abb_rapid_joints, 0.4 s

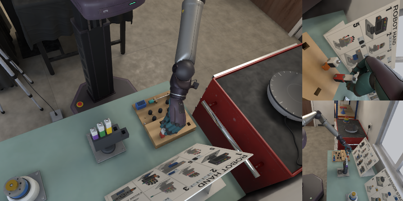R joints -49 89 -57 90 66 9 -22, 609 -40 98, -8 -55 -83, 99 -15 0, 6, tips 16 31 124, 16 62 125, 7 43 70, -10 40 62, -21 40 56. Torso joints 871. Base. Camera 816 -347 839, -39 38 -84, 57 81 11
MoveAbsJ [-49.3,88.8,-56.5,90.3,66.5,9.0,-22.4], vmax, fine, tool0;
g_MoveTo 6.3;
Set_thumb [15.6,31.4,124.5];
Set_index [16.2,62.0,125.5];
Set_middle [6.7,43.4,70.2];
Set_ring [-9.8,40.4,62.2];
Set_little [-21.2,39.7,56.0];
Set_torso [871.1];
Set_base [0.0,0.0,0.0];

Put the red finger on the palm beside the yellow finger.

MoveAbsJ [-49.1,78.4,-57.8,97.0,65.9,9.2,-30.9], vmax, fine, tool0;
g_MoveTo 0.0;
Set_thumb [17.0,47.2,119.7];
Set_index [18.3,46.1,120.3];
Set_middle [6.7,43.4,66.2];
Set_ring [-9.8,40.4,58.3];
Set_little [-20.9,40.2,53.1];
Set_base [0.0,0.1,0.0];
